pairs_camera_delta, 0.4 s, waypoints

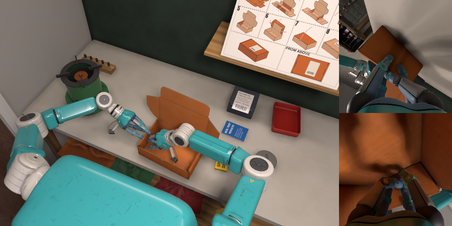R -69 125 1233, -58 21 79, -75 -50 -43, 0, tips 0 12 111, 18 0 130, 0 14 128, -13 0 130. L -111 85 1227, 76 64 14, -42 32 85, 0, tips 0 -24 110, 17 0 130, 0 -36 133, -16 0 130. Base. Camera 1945, 1 -60 -80

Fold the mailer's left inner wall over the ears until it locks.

R: position x=-4 y=-2 z=-1 rotation rx=+0.1 ry=-0.7 rz=+0.1 grip=+6 thumb thumb_x=+0 thumb_y=+5 thumb_z=-5 index index_x=+1 index_y=+0 index_z=+1 middle middle_x=+0 middle_y=+22 middle_z=+4 ring ring_x=-5 ring_y=+0 ring_z=+1 | L: position x=+5 y=+12 z=+8 rotation rx=-0.2 ry=-1.0 rz=+0.3 thumb thumb_x=+0 thumb_y=+0 thumb_z=+0 index index_x=+10 index_y=+0 index_z=+1 middle middle_x=+0 middle_y=+53 middle_z=-19 ring ring_x=-11 ring_y=+0 ring_z=+2 | base forward=+0 left=+0 turn_left=+0.0
